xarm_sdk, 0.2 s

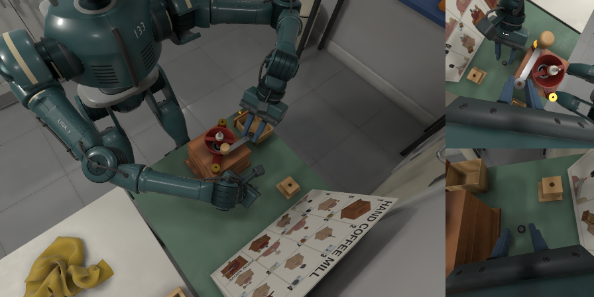R 544 138 52, -13 58 -81, 98 22 0, 38. L 465 184 202, 13 -40 -91, -95 -32 0, 23. Base. Camera 731 -138 849, -37 31 -87, 58 81 4
right.set_servo_cartesian([543.6, 138.1, 52.2, -179.8, -36.3, 102.4])
right.set_gripper_position(296)
left.set_servo_cartesian([465.0, 183.9, 201.6, 179.8, -24.7, -71.0])
left.set_gripper_position(178)
base.move(0.0, 0.0, 0.0)

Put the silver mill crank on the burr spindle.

right.set_servo_cartesian([543.6, 138.2, 52.5, -179.8, -36.3, 102.3])
left.set_servo_cartesian([436.6, 142.7, 224.6, 179.8, -24.8, -68.9])
left.set_gripper_position(3)
base.move(0.1, 0.0, 0.0)
